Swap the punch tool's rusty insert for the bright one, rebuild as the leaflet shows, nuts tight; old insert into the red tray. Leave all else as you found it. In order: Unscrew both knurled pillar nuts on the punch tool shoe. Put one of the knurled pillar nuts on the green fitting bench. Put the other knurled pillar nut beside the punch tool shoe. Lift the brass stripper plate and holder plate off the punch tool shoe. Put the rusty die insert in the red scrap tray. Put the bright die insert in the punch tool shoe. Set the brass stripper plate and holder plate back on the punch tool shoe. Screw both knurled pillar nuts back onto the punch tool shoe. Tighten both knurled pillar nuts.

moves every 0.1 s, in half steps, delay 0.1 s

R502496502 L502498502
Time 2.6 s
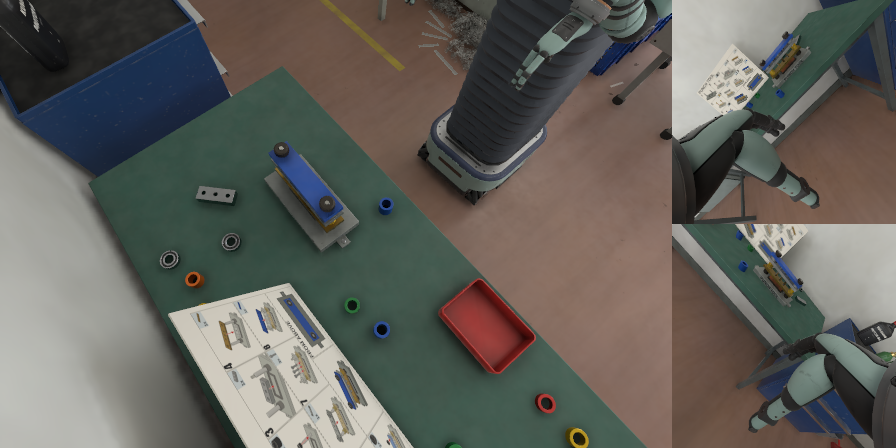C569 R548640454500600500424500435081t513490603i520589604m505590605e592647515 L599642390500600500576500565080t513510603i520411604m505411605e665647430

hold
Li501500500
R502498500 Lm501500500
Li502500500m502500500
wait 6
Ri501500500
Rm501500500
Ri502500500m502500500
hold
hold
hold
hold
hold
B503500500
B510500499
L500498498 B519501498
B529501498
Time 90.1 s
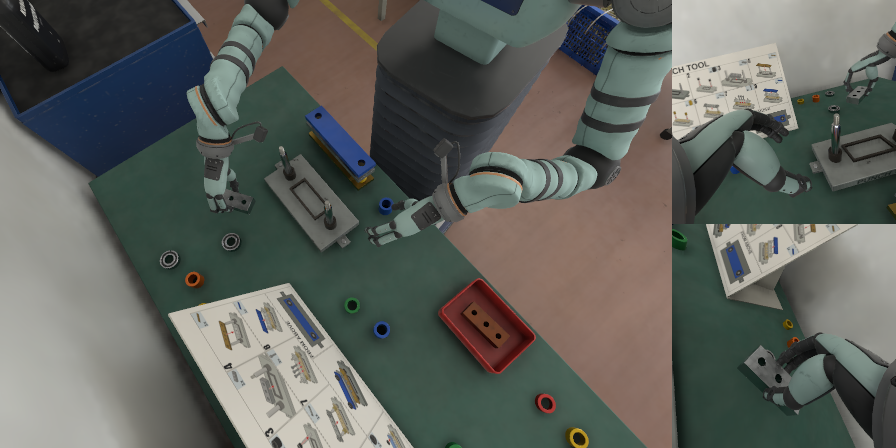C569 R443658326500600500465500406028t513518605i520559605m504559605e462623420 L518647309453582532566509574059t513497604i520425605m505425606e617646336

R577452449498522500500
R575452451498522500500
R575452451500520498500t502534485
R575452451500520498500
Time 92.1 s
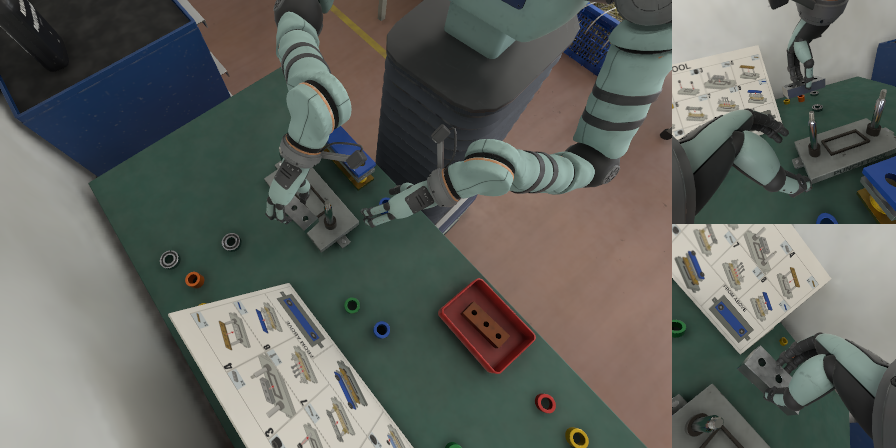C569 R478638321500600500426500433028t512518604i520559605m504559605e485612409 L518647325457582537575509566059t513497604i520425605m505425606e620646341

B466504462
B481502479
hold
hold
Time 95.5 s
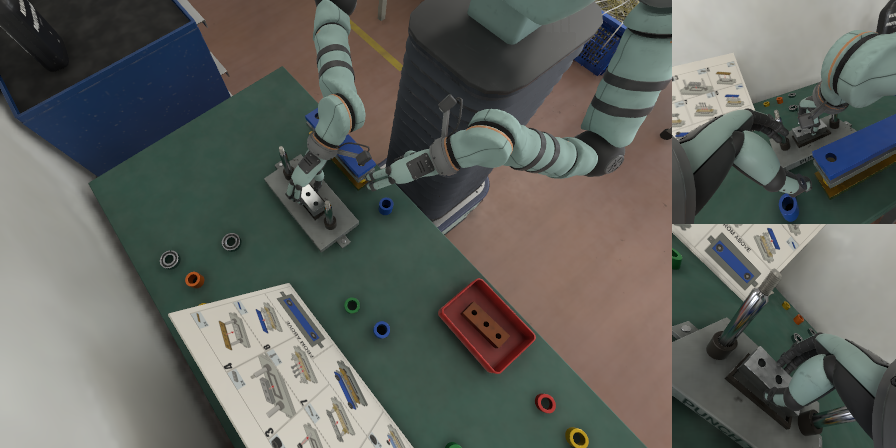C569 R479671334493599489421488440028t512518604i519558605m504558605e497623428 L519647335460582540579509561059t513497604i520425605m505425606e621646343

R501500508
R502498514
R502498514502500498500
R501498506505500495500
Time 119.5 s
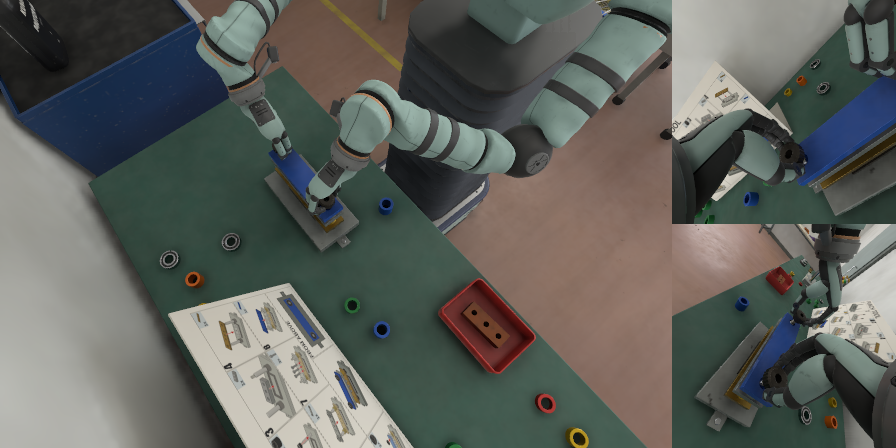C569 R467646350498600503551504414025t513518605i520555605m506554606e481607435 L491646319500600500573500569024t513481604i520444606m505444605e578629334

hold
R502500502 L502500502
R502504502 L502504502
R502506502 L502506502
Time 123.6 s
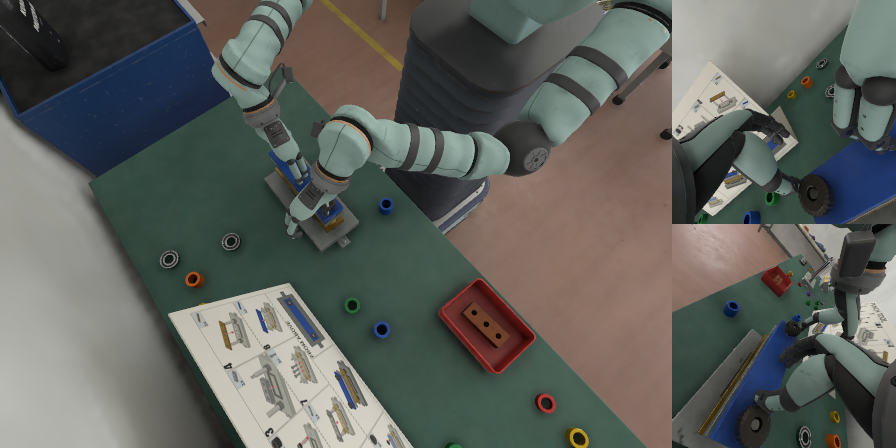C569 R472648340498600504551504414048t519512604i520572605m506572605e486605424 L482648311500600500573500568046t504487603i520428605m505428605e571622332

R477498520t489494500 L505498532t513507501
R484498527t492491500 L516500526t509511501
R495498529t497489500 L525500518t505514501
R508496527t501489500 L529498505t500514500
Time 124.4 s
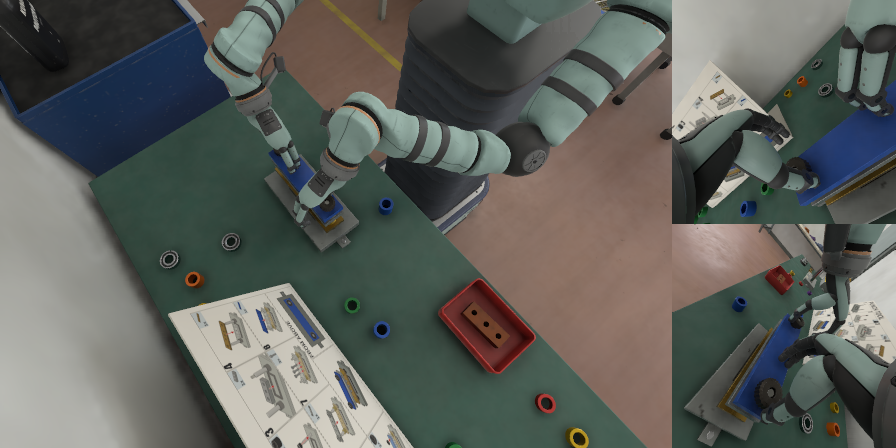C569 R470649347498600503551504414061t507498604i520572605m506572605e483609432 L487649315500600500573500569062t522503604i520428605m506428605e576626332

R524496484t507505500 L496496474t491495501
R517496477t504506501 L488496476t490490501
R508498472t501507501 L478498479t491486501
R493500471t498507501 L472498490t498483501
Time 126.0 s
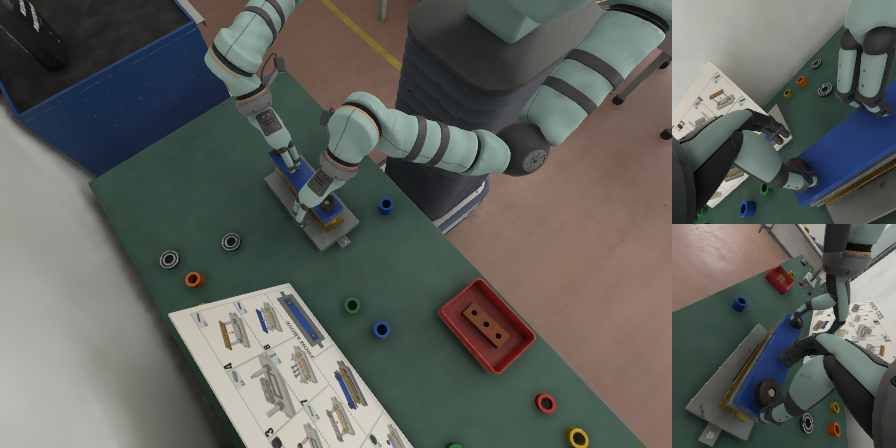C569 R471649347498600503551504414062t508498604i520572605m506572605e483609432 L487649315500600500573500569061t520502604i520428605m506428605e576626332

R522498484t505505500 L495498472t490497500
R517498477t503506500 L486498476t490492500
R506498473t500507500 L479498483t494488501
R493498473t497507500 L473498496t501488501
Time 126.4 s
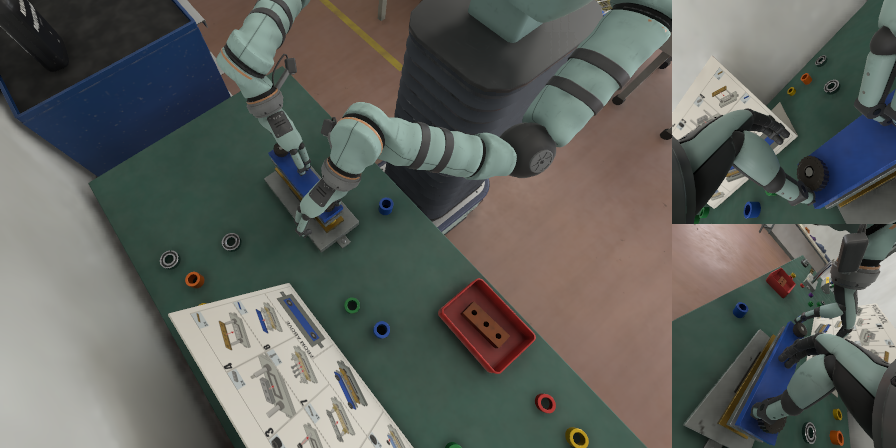C569 R475649344498600503551504414060t518500604i520572605m506572605e485609429 L486649311500600500573500569063t506504603i520428605m505428605e575623330

R485498480t493506501 L473498508t505490501
R478498489t492505501 L479498520t509491501
R473500498t490501501 L486498527t512494501
R473498510t488497500 L495498531t515498502
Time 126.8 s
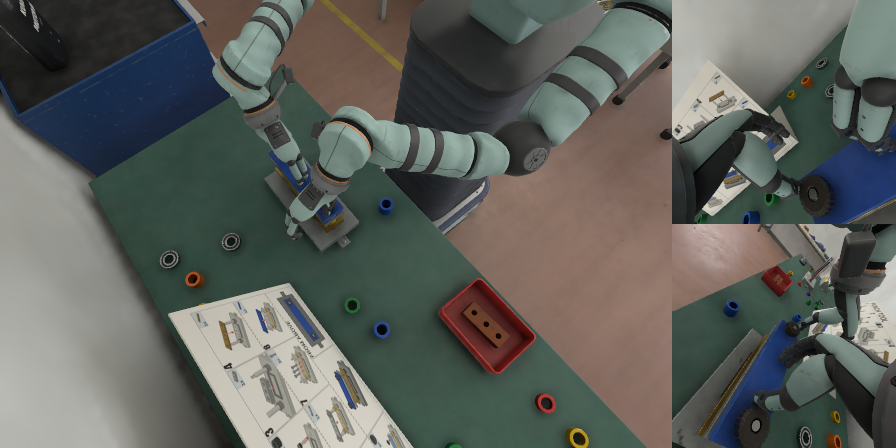C569 R472649339498600504551504414049t519510605i520572605m506572605e486605424 L482649311501600500573500568048t502489603i520428605m505428605e571622332

R477498520t489494499 L503498532t515505502
R484498527t492491499 L515498528t512510501
R493498532t497489499 L523500518t507514501
R507496529t501490500 L529498505t501515500
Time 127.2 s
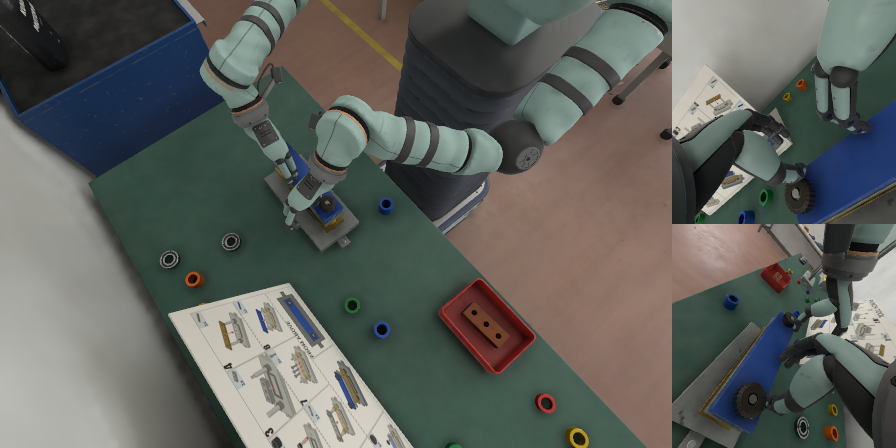C569 R468649342498600504551504414048t506511604i520572605m506572605e485605426 L482649316500600500573500569042t518483604i520428605m505428605e572624333

R514494522t504492500 L528498495t497513500
R512496510t506496501 L517498493t496509499
R507498503t507499501 Lt494506500
Rt506502501 L504498497t493502500
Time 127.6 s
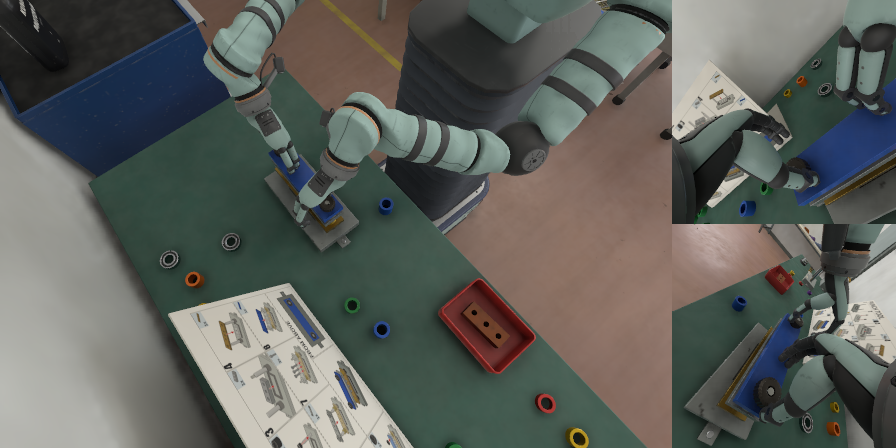C569 R469649347498600503551504414061t508499604i520572605m506572605e483608431 L487649316500600500573500569060t520501604i520428605m506428605e576627333

Rt506504501 Lt492498500
Rt506505501 Lt492496500
Rt505506501 L502496502t493494500
Rt504507500 Lt493493500
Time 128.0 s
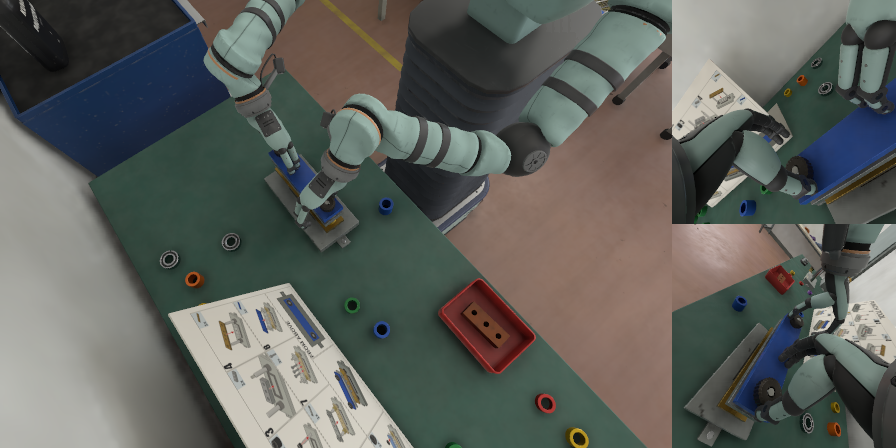C569 R469649347498600503552504414061t512499604i520572605m506572605e483608431 L487649316500600500573500569061t515502604i520428605m506428605e576627333

Rt503508500 Lt494492500
Rt502508500 Lt495492500
Rt502508500 Lt496491500
Rt501509500 Lt496490500
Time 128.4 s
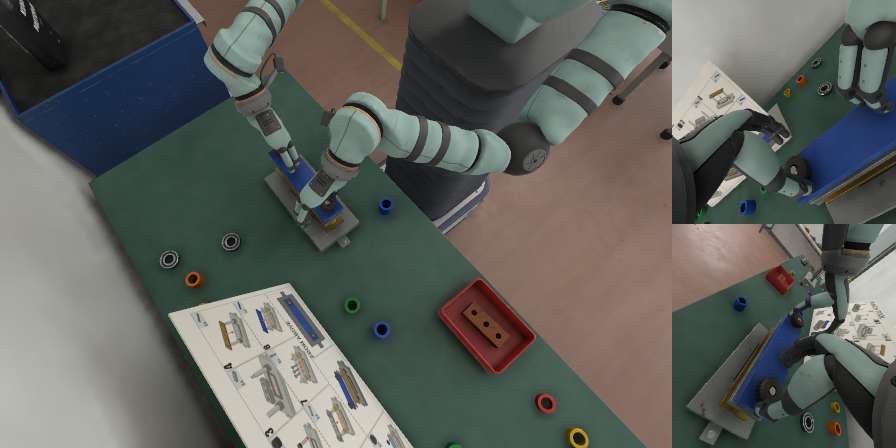C569 R469649347498600503551504414058t514501604i520572605m506572605e483608431 L487649317500600500573500569059t512500604i520428605m506428605e576627333

R506496497t501509500 L503496495t497489500
R514496498t501509500 L506498485t497488500
R524496498t500510500 L510498472t497488500
R529496491 L505498469t497486500
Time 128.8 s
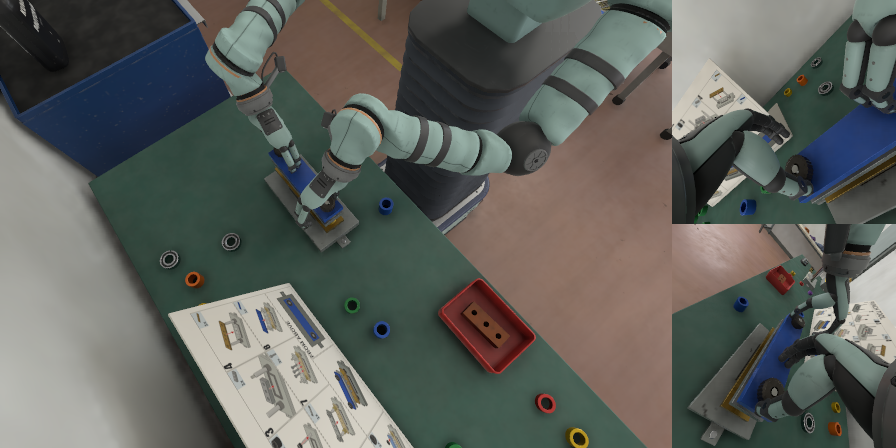C569 R471649348498600503551504414058t514502604i520572605m506572605e483609432 L488649315500600500573500569060t510501604i520428605m506428605e577627332

R525498482t500511501 L495498470t499485500
R518498475 L498498474t503486500
R508498474t495511500 L509498480t505490500
R496496476t493507500 L522498500t504501501e519508491
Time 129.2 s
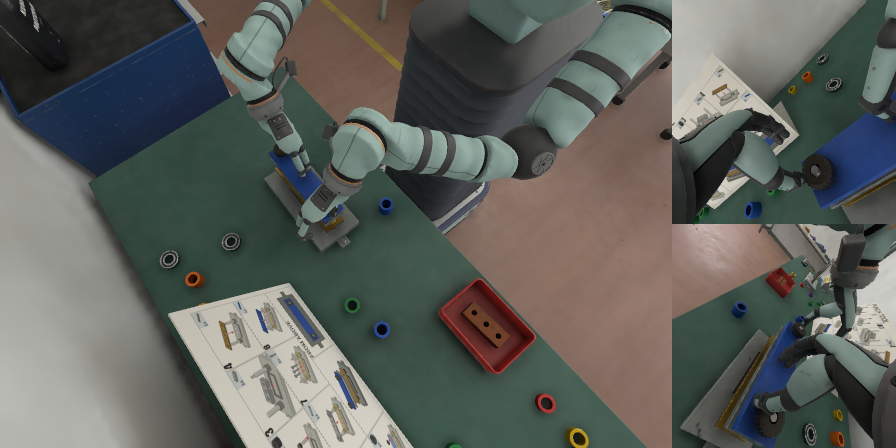C569 R475649343498600504551504414050t520509605i520572605m506572605e485609429 L489650309500600500573500569045t510486604i520428605m506428605e577625330

R489498482t491504500 L528498522t503506501
R482496489t491499500 L516498546t502507501
R479496497t494496500 L500498563t501504500
R479496508t498494500 L496496547
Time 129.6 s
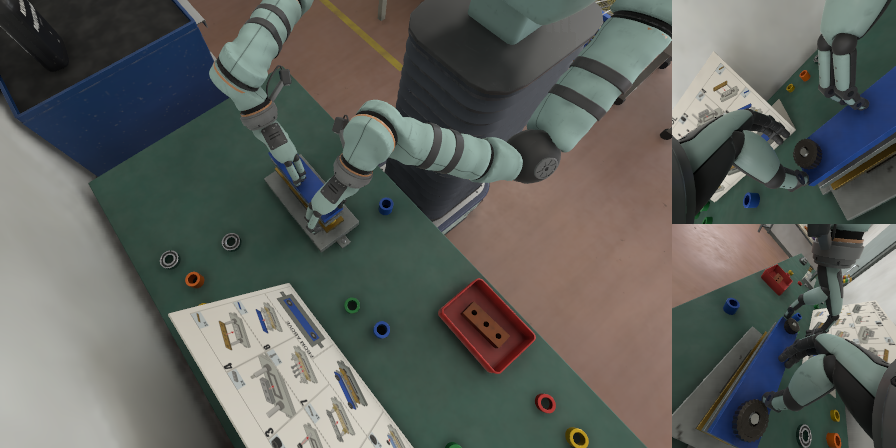C569 R471649340498600504551504414046t510513605i520572605m506572605e486605424 L491650317500600500573500569051t513492605i520428605m505428605e579629333

R482498515t500492500 L497496519
R487498522t502491499 Lt500501500
R494498527t504489499
R505498528t506489499
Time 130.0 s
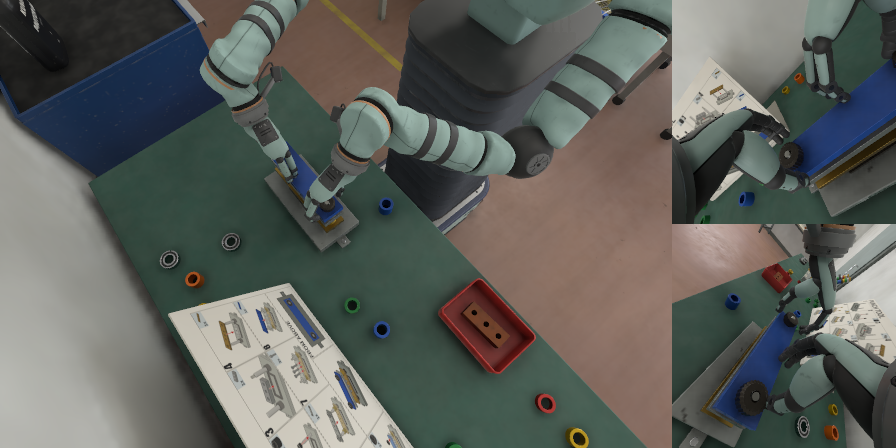C569 R468649343498600504552504415051t506509604i520572605m506572605e485606427 L491650319500600500573500569052t512493605i520428605m506428605e579630334

R514496526t508490500
R515496518t510494501
R510496509t510499501
Rt508502501
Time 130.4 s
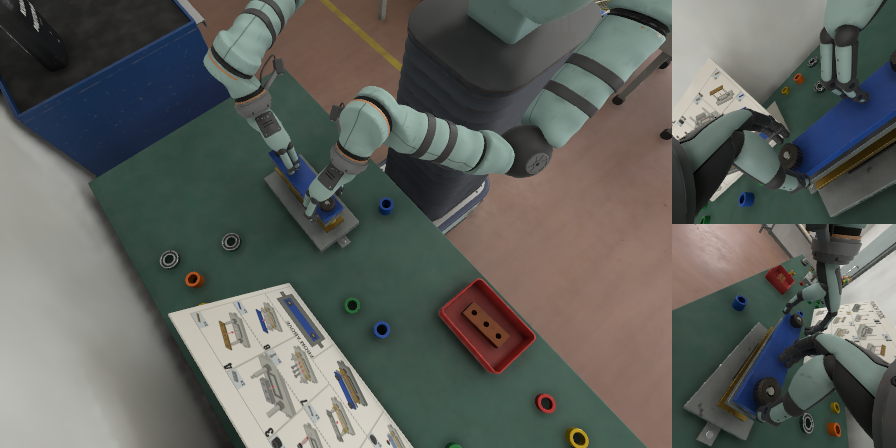C569 R469649347498600503552504414061t514498604i520572605m506572605e484609431 L491650320500600500573500569052t512493605i520428605m506428605e579630334

Rt504504500
Rt502505500 L502498500
Rt500506500
R509496503t499506500
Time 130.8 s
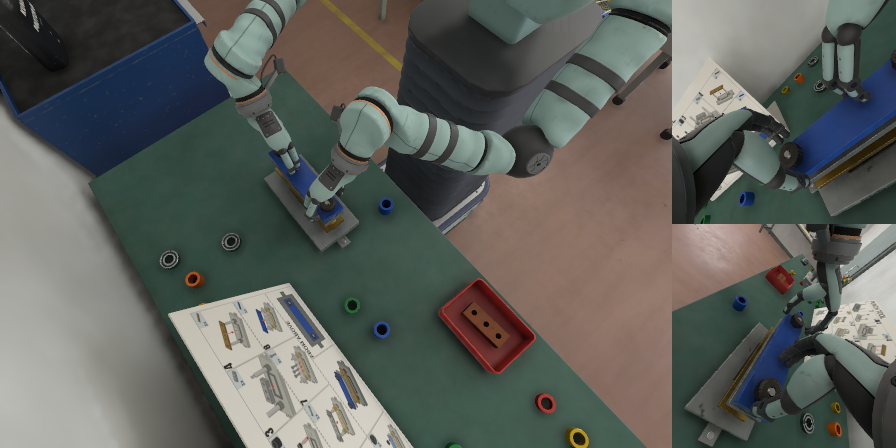C569 R469649347498600503551504414060t517500604i520572605m506572605e484609431 L491650320500600500573500569052t512493605i520428605m506428605e579630334

R523496502t498506501
R530496499t498507501
R529496489t498508501
R525496490t498510500
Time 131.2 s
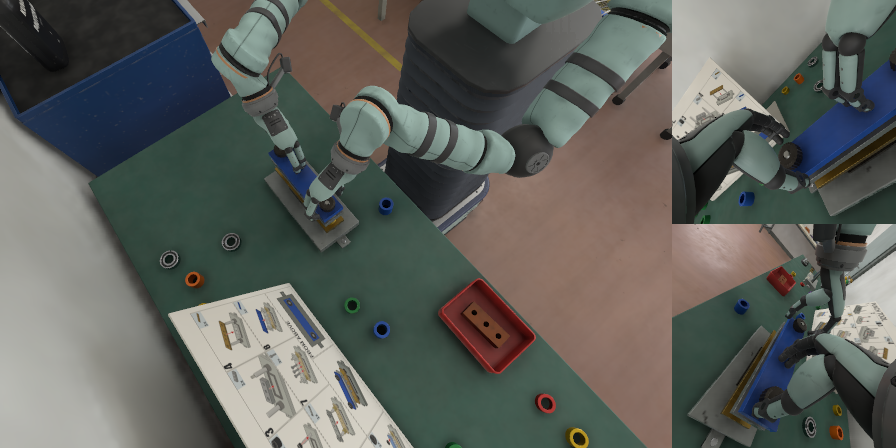C569 R473649347498600503551504414061t516499604i520572605m506572605e484610432 L491650320500600500573500569052t512493605i520428605m506428605e579630334

R526496498t497511500
R518498511t496510500
R498498527t498502500
R475498531t499499500
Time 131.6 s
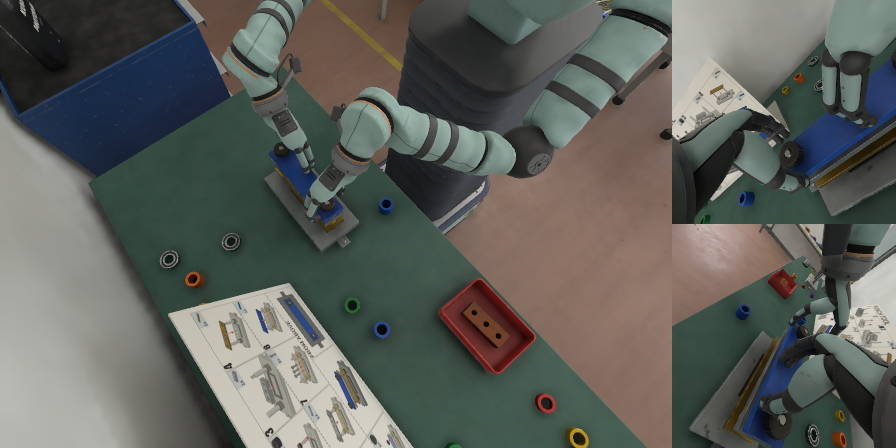C569 R476649348498600503551504414050t513509604i520572605m506572605e483612435 L491650319500600500573500569052t512493605i520428605m506428605e579630334

R451498522t500498500
R449498510t500498500
R474498502
hold
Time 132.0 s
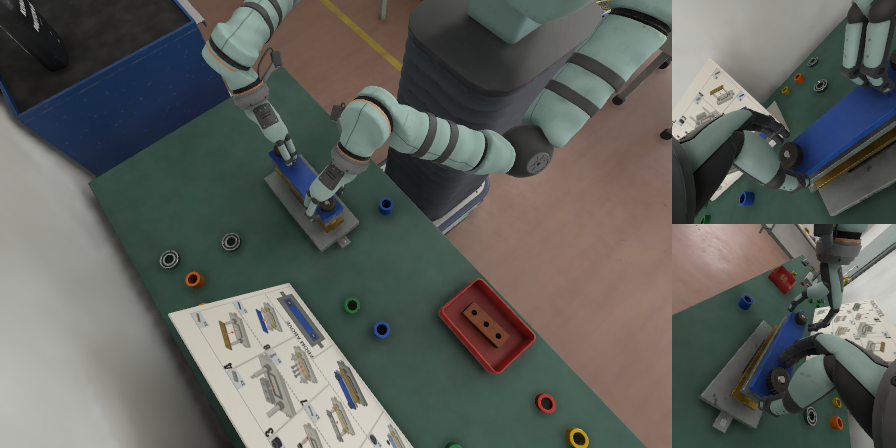C569 R466650351498600503551504414052t512507604i520572605m506572605e482610435 L491650320500600500573500569052t512493605i520428605m506428605e579630334

hold
hold
hold
hold
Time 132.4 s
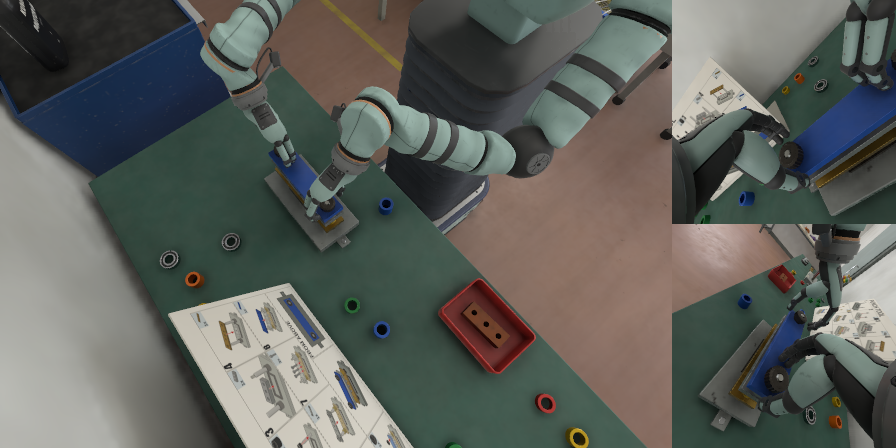C569 R467650351498600503551504414052t512507604i520572605m506572605e482610435 L491650320500600500573500569052t512493605i520428605m506428605e579630334

R500498502
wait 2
Rt500502500i500497500m500498500 Lt500499500i500502500m500502500
R502494502t500505500i500495500m500495500 L502496502t500496500i500504500m500505500
Ri500495500m500495500 Li500504500m500505500
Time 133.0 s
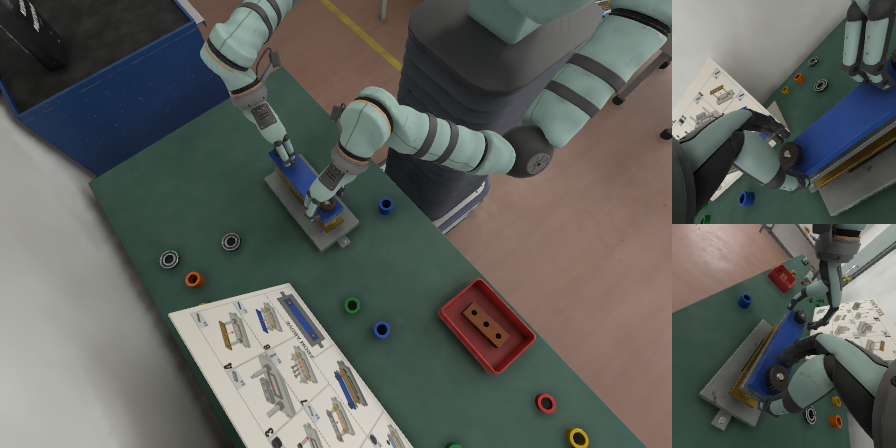C569 R466650351498600503551504414048t512509604i520569605m506570606e482610435 L491650320500600500573500569049t512492605i520430605m505430606e579630334

R502498502t500505500i500495500m500495500 Lt500496500i500505500m500505500
Rt500504500i500495500m500494500 Lt500496500i500505500m500505500
Rt500504500i500495500m500494500 Lt500496500i500505500m500505500
Rt500504500i500495500m500494500 Lt500496500i500505500m500506500
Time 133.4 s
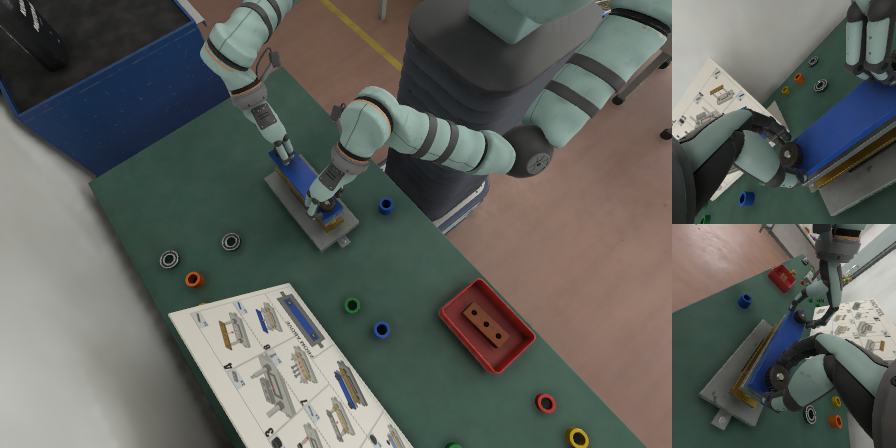C569 R466650351498600503551504414036t513514604i520563605m506563606e482610435 L491650320500600500573500569038t513487605i520436606m505437606e579630334

Rt500504500i500495500m500494500 Lt500496500i500506500m500506500
Rt500504500i500496500m500494500 Lt500495500i500506500m500506500
Rt500504500i500496500m500499499 Lt500495500i500506500m500506500
Rt500504500i500501500 Lt500495500i500506500m500500499
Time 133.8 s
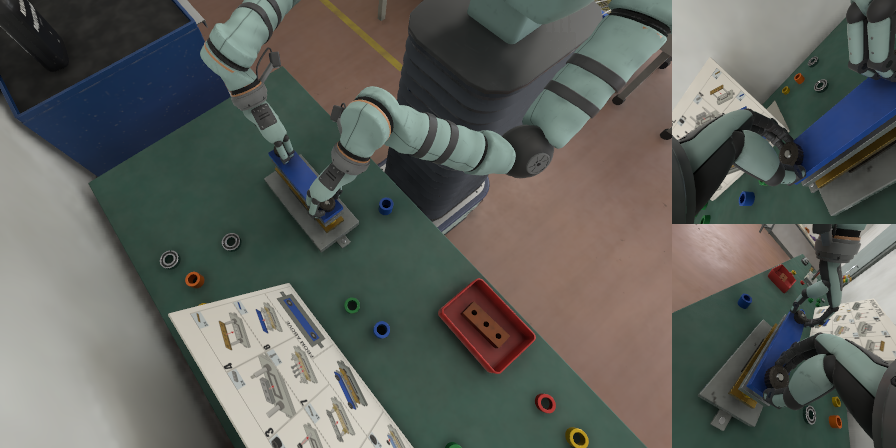C569 R467650351498600503551504414028t513518605i520559605m506559606e482610435 L491650320500600500573500569028t513483605i520442606m506442606e579630334

Rt500505499i500498499m499496498 Lt500495499i500503499m500504498
Rt501515496i499493498m499490497 Lt501484496i499508498m499509497
Rt502520494i499489497m499487496 Lt502474492i498513496m499514495
Lt502479494i498511497m499511496
Lm500511496
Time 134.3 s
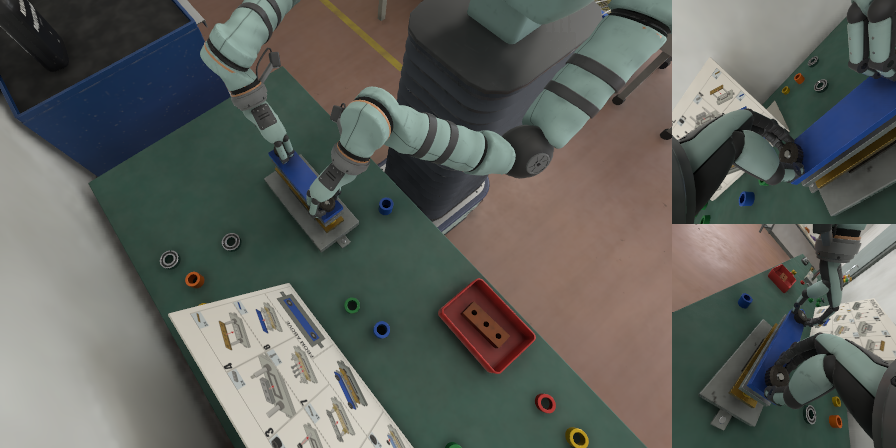C569 R466650351498600503551504414024t513521604i520558605m505557605e482610435 L491650320500600500573500569024t513480605i520443606m505443605e579630334

R502496502498504500500i498490498 L502496502500504500500t501480494
R502496502500526500500 L502496502500526500500
R502496502500550500500 L502496502500550500500
R500496502500560500500 L502496502500560500500t501479493i499511496
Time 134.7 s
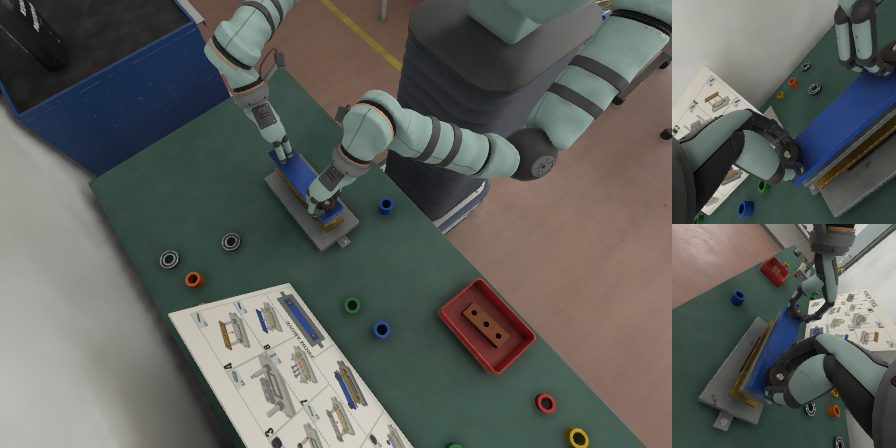C569 R467650351499600504533504406024t513520604i520557605m505557605e481612439 L491650320500600500585500553024t513480605i520443606m505443605e582629330

R500496502500562500500 L502496502500562500500t501476492i499513496m500513495
R500496502500562500500 L502496502502562500500t501473490i498514495m499514494
R501496504500562500500t501519494 L502496500502562500500t501472490i498515495m499515494
R501496504500562500500 L502496500500562502500
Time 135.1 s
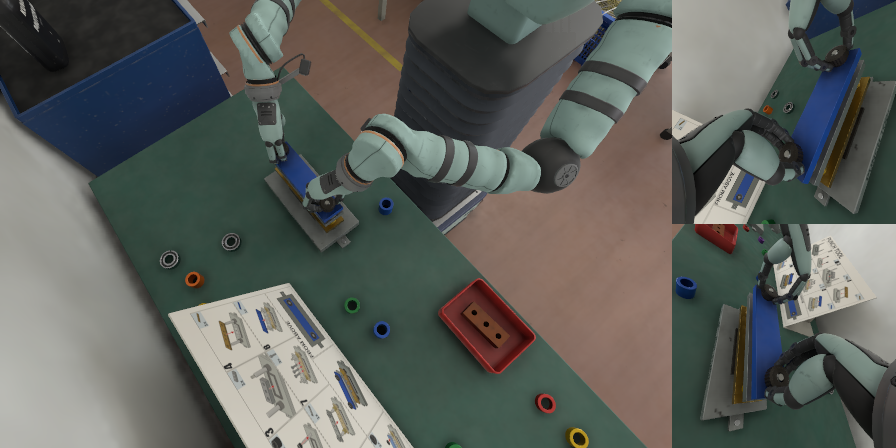C569 R467650351500600504487504401024t512521604i520557605m505557605e481615444 L491650320501600500600499509024t514480604i520444605m505444605e585624323

R500496502500558500500t503520494i499489497m500488496 L502496500500558502500
R500496502500536500500t504523492i498488496m500487495 L502496500500536500500
Rt505526491i498487496m500486495
Rt506527490i497487496m499485494 L500496502500502500500
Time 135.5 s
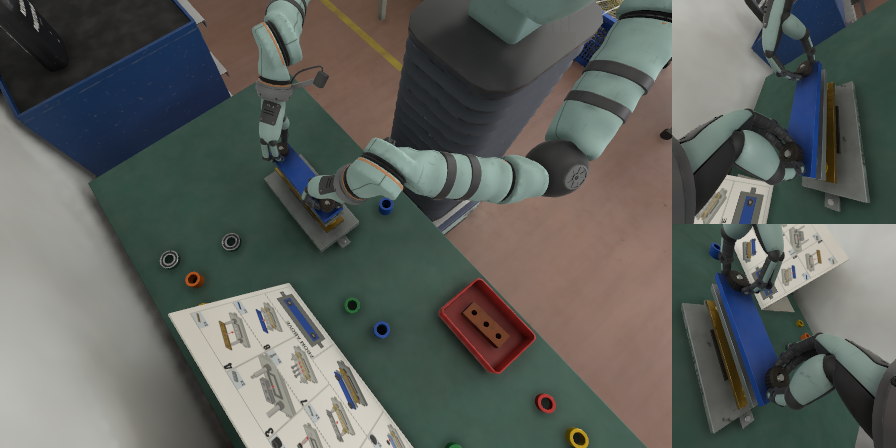C569 R467650351501600503460504408024t509521604i521556605m505557605e482617444 L491650320500600500598500481024t514480605i520443605m505444605e584622321

Rt507527490m499485494
R500496502500504500500 L502496502500506500500
R499496504500526500500 L502496502500528500500
R499496504502550500500 L502496502500550500500
